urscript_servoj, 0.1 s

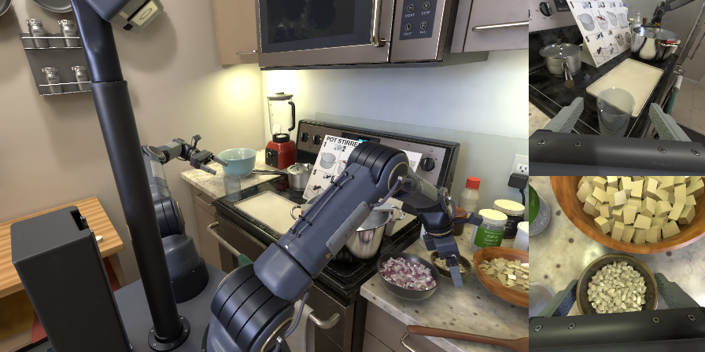R joints -4 57 -19 63 -29 48 68, 658 -336 16, 20 -32 -93, -84 -54 0, 110. L joints 69 58 45 32 14 104 -105, 474 558 151, 43 -82 -37, -89 -46 0, 97. Torso joints 570. Base. Camera -145 -499 585, 59 71 -37, 75 -65 -5
servoj([-0.0620, 0.9936, -0.3229, 1.0964, -0.5072, 0.8427, 1.1860]) # right
rq_move(0) # right
servoj([1.2054, 1.0203, 0.7911, 0.5596, 0.2366, 1.8230, -1.8256]) # left
rq_move(29) # left
set_torso([0.570])
set_base([0.000, 0.000, 0.0000])

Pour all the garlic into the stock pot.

sync()
